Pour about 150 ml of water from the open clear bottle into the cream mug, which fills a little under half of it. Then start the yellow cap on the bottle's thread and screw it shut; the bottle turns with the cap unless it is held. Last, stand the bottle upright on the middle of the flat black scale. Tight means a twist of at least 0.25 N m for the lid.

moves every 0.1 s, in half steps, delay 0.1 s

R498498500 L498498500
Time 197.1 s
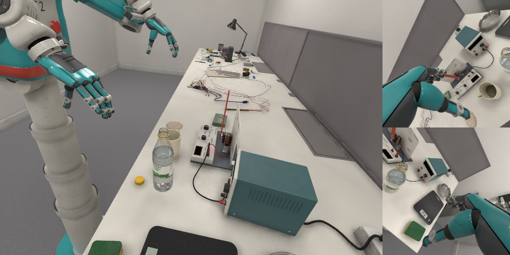C532 R458538327500600500599500486063t510492581i514569582m503570583r492570580l481569568e395526311 L481527399500600500401500514063t510508581i514431582m503430583r492430580l481431568e448508450

E495490
E483465
R496500502 L496500502 E469436
E460417
E461418
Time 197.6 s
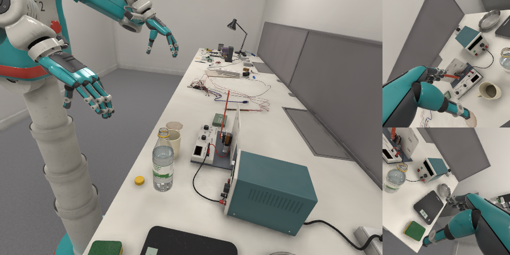C532 R458538327500600500599500486063t510492581i514569582m503570583r492570580l481569568e396526311 L481527399500600500401500514063t510508581i514431582m503430583r492430580l481431568e448508450

E472440
hold
hold
hold
hold
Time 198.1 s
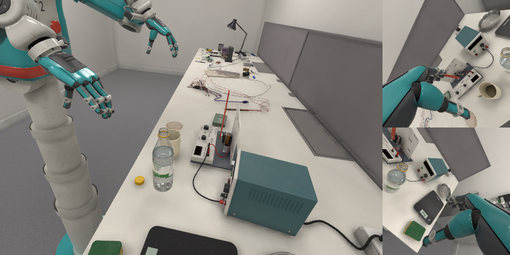C532 R458538327500600500599500486063t510492581i514569582m503570583r492570580l481569568e395526312 L481527399500600500401500514063t510508581i514431582m503430583r492430580l481431568e448508450

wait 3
R498502501 L498502501
R498510501e504510499 L498510501e499518496
R498520501e503520497 L498520501e498534494
R498530501e505532496 L498530501e500544494
R498538501e503538497 L498538501e500550494
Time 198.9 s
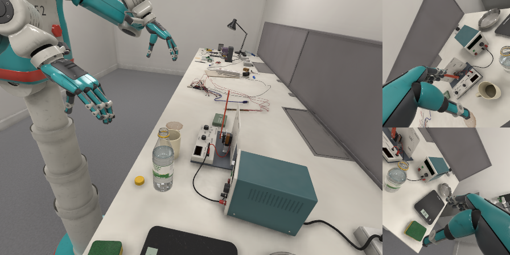C532 R458541327500600500599500486063t510492581i514569582m503570583r492570580l481569568e395528311 L481530399500600500401500513063t510508581i514431582m503430583r492430580l481431568e448512449

R496546501e500542500 L496546501e498554494
R496552501e498542501 L497552503e495556497
R496550501e500544500 L497550503e497554497
R498544501e504544499 L498544501e501550496
R498540501e506542498 L498542501e503548495
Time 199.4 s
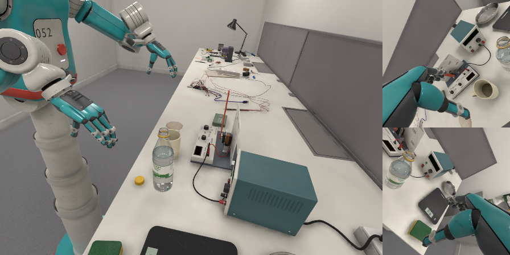C532 R458554327500600500599500486063t510492581i514569582m503570583r492570580l481569568e394539311 L481543399500600500401500513063t510508581i514431582m503430583r492430580l481431568e447526449

R498542501e504542499 L498542501e501550496
R498544501e504542499 L498542501e501550496
R498544501e504542499 L498544501e501548496
R496540501e504542499 L498542501e501548498
R496540501e504542499 L496542501e501548496
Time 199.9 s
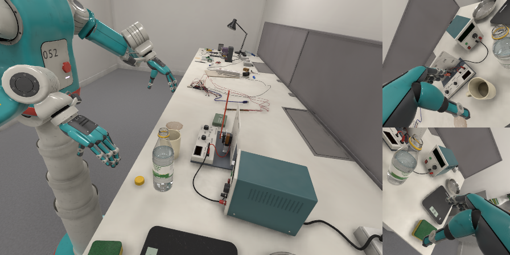C532 R458566327500600500599500486063t510492581i514569582m503570583r492570580l481569568e395550311 L481554399500600500401500514063t510508581i514431582m503430583r492430580l481431568e447539448

R498540501e506542498 L497540503e501548498
R498542501e506542498 L499540502e503548497
R498542501e506544498 L498542501e503548495
R498542501e504544499 L498542501e503550495
R499544502e504542499 L498544501e501550496
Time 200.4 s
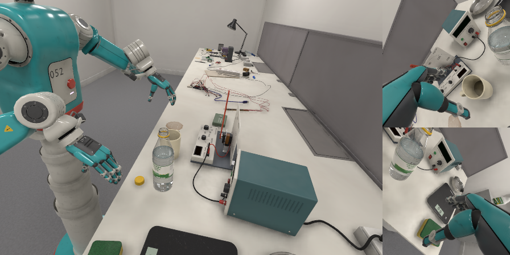C532 R458577327500600500599500486063t510492581i514569582m503570583r492570580l481569568e395562310 L481566399500600500401500513063t510508581i514431582m503430583r492430580l481431568e447552447

R497542503e504542499 L498542501e501548496
R496540501e504542499 L498542501e501548496
R498540501e503542497 L496540501e503548495
R498540501e505542496 L496540501e503548495
R498540501e505542496 L499540502e503550495
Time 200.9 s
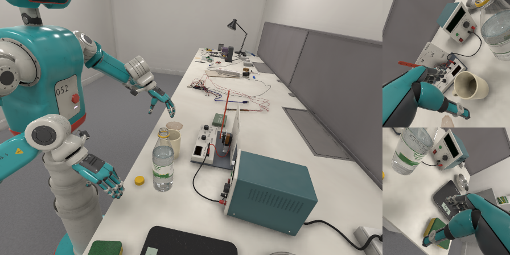C532 R458589327500600500599500486063t510492581i514569582m503570583r492570580l481569568e395573310 L481577399500600500401500514063t510508581i514431582m503430583r492430580l481431568e447565446

R498538501e505542496 L499538502e504550493
R498530501e509540495 L498530501e508546491
R498520501e509528495 L498520501e505536490
R498510501e505514496 Le502520493
L496502501
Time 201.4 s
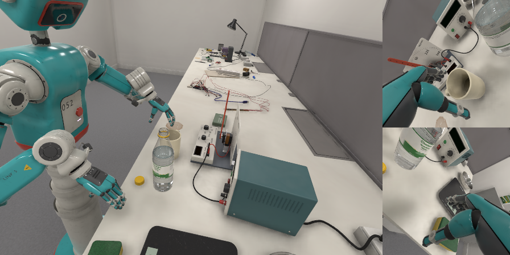C532 R458596327500600500599500486063t510492581i514569582m503570583r492570580l481569568e396583309 L481585399500600500401500513063t510508581i514431582m503430583r492430580l481431568e448577445

hold
hold
hold
R505504503504500501500 L498500509
R516510504511500501500 L499500519
R531516505520502498500 L499500534
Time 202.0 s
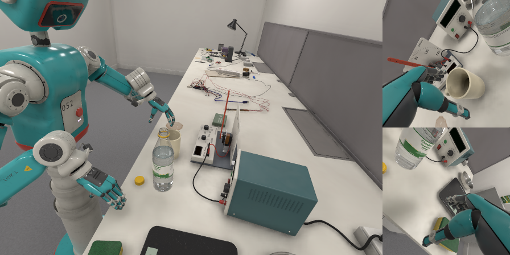C532 R459597327500600501599501486063t510492581i514569582m503570583r492570580l481569568e396583309 L481585399500600500401500513063t510508581i514431582m503430583r492430580l481431568e448578445

R542520508529504498500 L499500546
R546518514532506495500 L499500552
R545516518533508490500 L500502556
R538512522534508488500 L500502556
R530510524534508488500 L498500557
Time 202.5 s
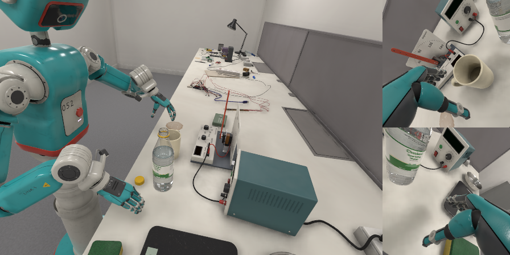C532 R470602330503597526598501483063t510492581i514569582m503570583r492570580l481569568e402587313 L481585411500600500401500513063t510508581i514431582m503430583r492430580l481431568e441575455

R524506524533506486500 L498498557
R519504523531506487500 L499500554
R515502523531506487500 L500500550
R513500523534506488500 L498500542
R511498522534504488500 L498498530
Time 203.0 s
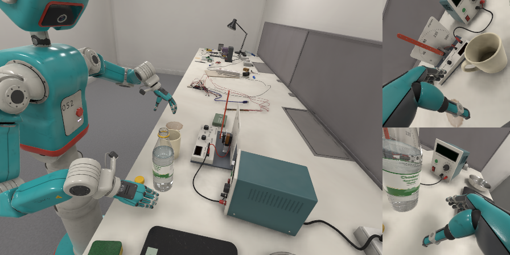C532 R477603337516583553597496476063t510492581i514569582m503570583r492570580l481569568e403592320 L482586425500600500401500514063t510508581i514431582m503430583r492430580l481431568e431568467

R510496518534502488500 L497498518
R509496516535502490500 L498500509
R508496514535502492500
R508494512535502492500
R507492508535502490500
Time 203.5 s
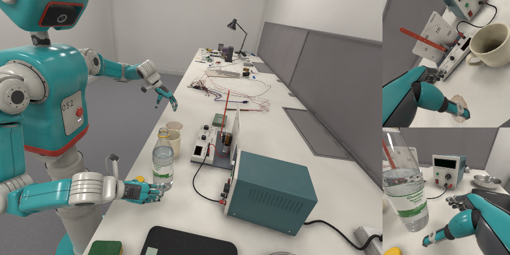C532 R480602343525561576596495472063t510492581i514569582m503570583r492570580l481569568e402594325 L482586430500600500401500514063t510508581i514431582m503430583r492430580l481431568e428565470

R505490509535500492500
R504490507535498492500
R504490507535496492500
R502490506535496492500
R502490506534494494500
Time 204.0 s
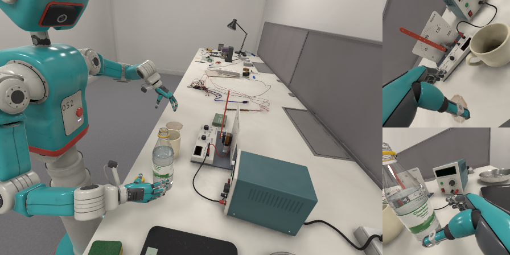C532 R482599346528531591596497472063t510492581i514569582m503570583r492570580l481569568e403596329 L482586430500600500401500513063t510508581i514431582m503430583r492430580l481431568e428565470

R502490506534494494500
R501492504528494496500
R501492502522494496500
R500494500516494497500
R500496500510496499500
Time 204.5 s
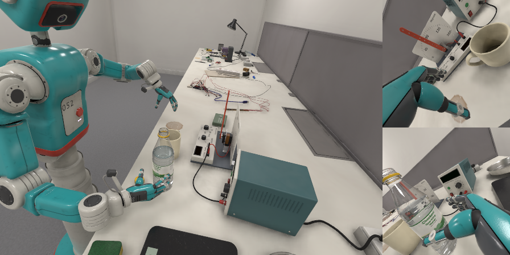C532 R483596347523505597597500477063t510492581i514569582m503570583r492570580l481569568e406597333 L482586430500600500401500513063t510508581i514431582m503430583r492430580l481431568e428565470

hold
hold
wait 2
R496498499 L496498499
L494498500
hold
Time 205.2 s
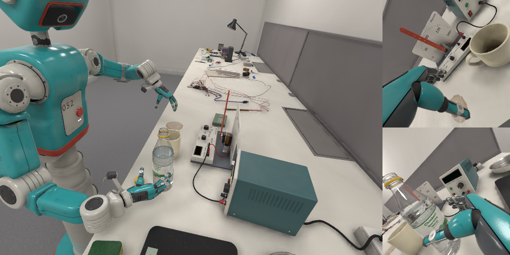C532 R483595347522500598598500478063t510492581i514569582m503570583r492570580l481569568e407597333 L482585430500600500401500513063t510508581i514431582m503430583r492430580l481431568e428565470

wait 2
Rt500499500i500501500
Rt500495498i500506497m500503498r500501499
Rt500489494i500512493m500510495r500507497l500503498
Rt499486491i500517489m500512493r500510494l499506495
Rt499488491i500513491m500512492r500515490l499511490
Rt499492493i500511491m500510492l498512488
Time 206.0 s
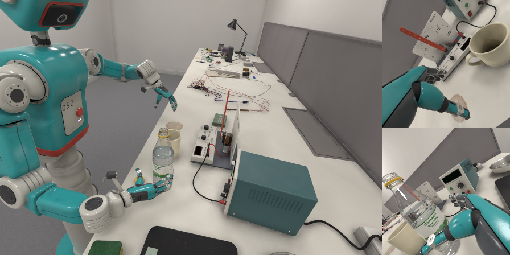C532 R483595347522500598598500478063t509481575i514581576m503580577r492577576l481572566e407597333 L481585430500600500401500513063t510508581i514431582m503430583r492430580l481431568e428565470

Rr500508494
Rt500499498i500505495r500504497
Rt501500499l499503496
Ri500502497
hold
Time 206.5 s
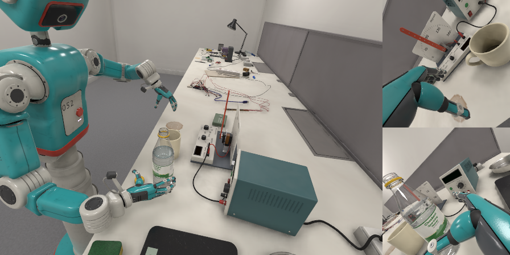C532 R483595347522500598598500478063t510476569i514587572m502588571r492588568l480582556e407597333 L481585430500600500401500513063t510508581i514431582m503430583r492430580l481431568e428565470

hold
R500502515t500502503i500494503m500495504r500495504l501497503
R505504532t500504505i500494503e502500506
R510504547501500498500t500504504i500495502r500495504e502500499
R511504553i501499499m500497502e505500503
R509502552i501501498m500499501e508500506
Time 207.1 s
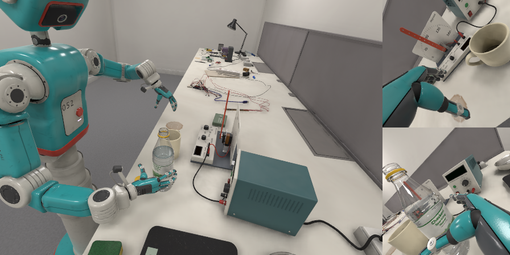C532 R485596355522500598598500478063t510479574i513580577m503583574r492583573l481578561e407597334 L481586430500600500401500513063t510508581i514431582m503430583r492430580l481431568e428565470

R507500544i501502498e507500504
R505500530i500502497e507500502
R503498516i500502497e507500504
R500498506i500502496
Ri500503496
